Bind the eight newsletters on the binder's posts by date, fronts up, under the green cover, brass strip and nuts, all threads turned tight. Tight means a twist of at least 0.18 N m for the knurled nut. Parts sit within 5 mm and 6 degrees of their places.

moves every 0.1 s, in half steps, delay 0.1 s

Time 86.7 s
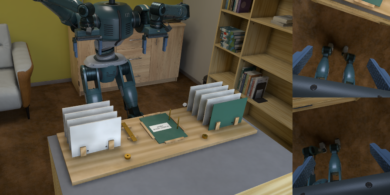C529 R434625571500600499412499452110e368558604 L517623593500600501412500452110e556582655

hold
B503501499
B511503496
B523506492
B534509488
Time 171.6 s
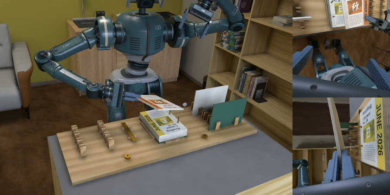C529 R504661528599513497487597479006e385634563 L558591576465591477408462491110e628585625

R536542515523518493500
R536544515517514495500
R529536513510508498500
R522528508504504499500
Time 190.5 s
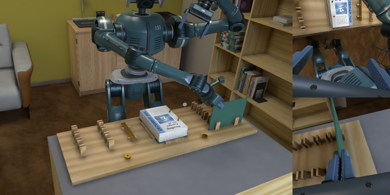C529 R599663527568567529543497410004e494612542 L558591576465591477408462491110e627585624

R493490497
R480472492
R464452485503500493500
R451434477507498484500
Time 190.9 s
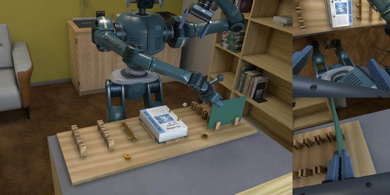C529 R594658526569566530542496409003e488608537 L558591576465591477408462491110e627585624

R444428475514500477500
R444436475519504474500
R451450479522510475500
R456464484524512479500
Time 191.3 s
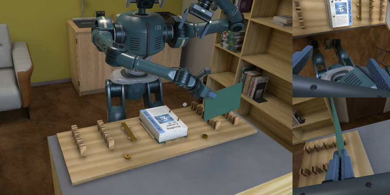C529 R583645520581548534539501408003e469608528 L558591576465591477408462491110e627585624

R461472489527514480500
R464478491529516484500
R464482495530516486500
R465486497530516488500
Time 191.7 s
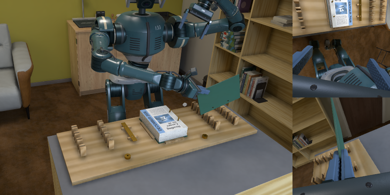C529 R574640519590530532529517406003e455614525 L558591576465591477408462491110e627585624

R463490497531516490500
R459490498531516490500
R457492500531516490500
R456498503531518492500
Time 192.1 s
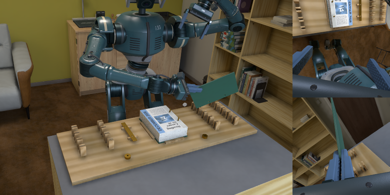C529 R565638519595516526518537409003e442621526 L558591576465591477408462491110e627585624

R454502505531518494500
R451504508529516494500
R449508510529516494500
R447512513530518496500
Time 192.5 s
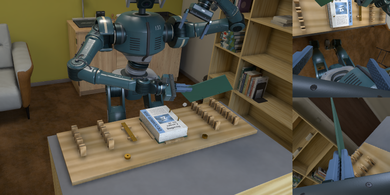C529 R555639520599507515508556418003e428627530 L558591576465591477408462491110e627585624

R446514515532518498500
R446518517530518498500
R447522519530518498500
R449524518530518498500
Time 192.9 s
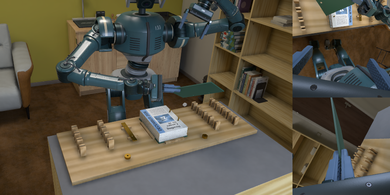C529 R543643524600504501498574433003e414633537 L558591576465591477408462491110e627585624

R450528516528520498500
R452530514528520496500
R453532511530520496500
R455534509530520496500
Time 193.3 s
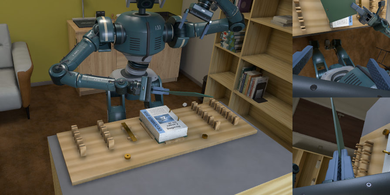C529 R532650527599504486490588453003e404643548 L558591576465591477408462491110e627585624

R459534508528520496500
R460534506528520496500
R462538505529520494500
R460544506529520494500
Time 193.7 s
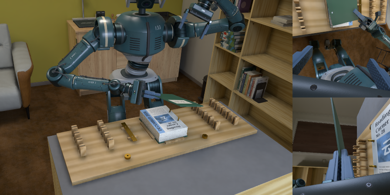C529 R523658529596506472487596475003e397652563 L558591576465591477408462491110e627585624

R462548505527518495500
R463552507521514494500
R469548506513510495500
R476540505508506498500
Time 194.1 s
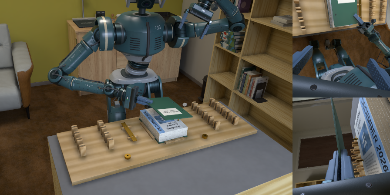C529 R515668531592508463489599493003e394659578 L558591576465591477408462491110e627585624

R486528503504504499500
hold
hold
hold
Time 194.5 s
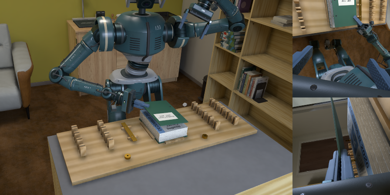C529 R513672531592508461489599495003e394660582 L558591576465591477408462491110e627585624

hold
R502504502
R502508502500500498500
R502508502
R502508502
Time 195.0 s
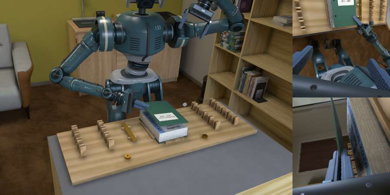C529 R513673531592508461489599495003e394661583 L558591576465591477408462491110e627585624

R502510502500502500500
R502514500
R500516500
R500518500
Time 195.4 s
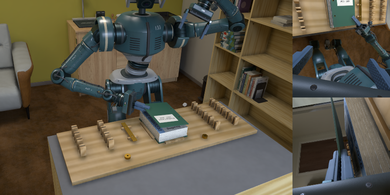C529 R514676531592508461489599495003e396663585 L558591576465591477408462491110e627585624

R500512500
hold
R500500500
hold
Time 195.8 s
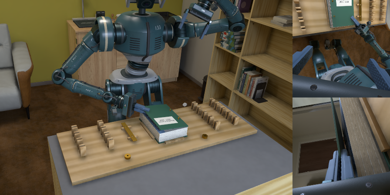C529 R514678531592508461489599495003e396663585 L558591576465591477408462491110e627585624

R500500500498500500515
hold
hold
hold
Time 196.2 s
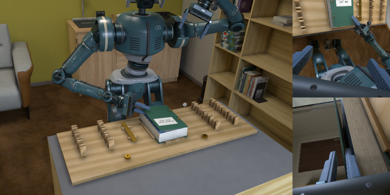C529 R514677532592508461489599494018e396663585 L558591576465591477408462491110e627585624

R500506500502500500500
R498500500503500495500
R496496501506500491500
R483496507
R470498512
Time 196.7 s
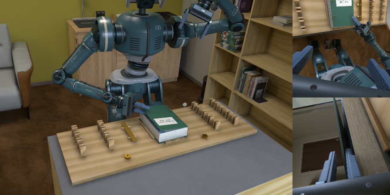C529 R513677532592505461493600497018e395663587 L558591576465591477408462491110e627585624

R464502515
R462504516
R459500518
R459490518e472474534
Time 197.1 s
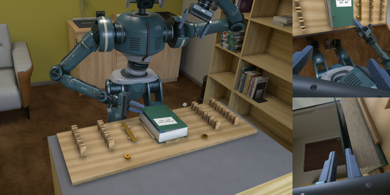C529 R505677535592505461493600497018e389659594 L558591576465591477408462491110e627585624

R480470514
R508454509499498506518
R531452500499496516500
R543456491501496524500
